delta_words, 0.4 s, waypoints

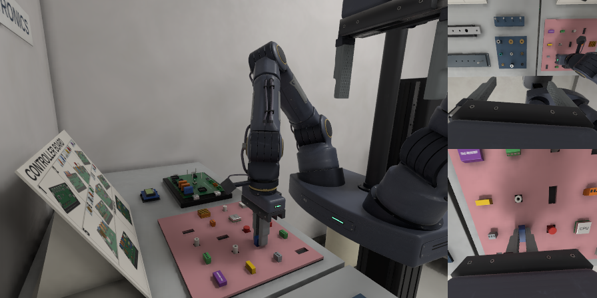R 90 330 513, 0 100 0, -44 0 90, 12. L 198 -11 309, 0 100 0, -35 0 94, 110. Base. Camera 347, 0 21 98, 100 -1 0

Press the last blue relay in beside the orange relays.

R up 16 away 1 tipaway 0 close 12 L right 0 tipaway 0 B500500500
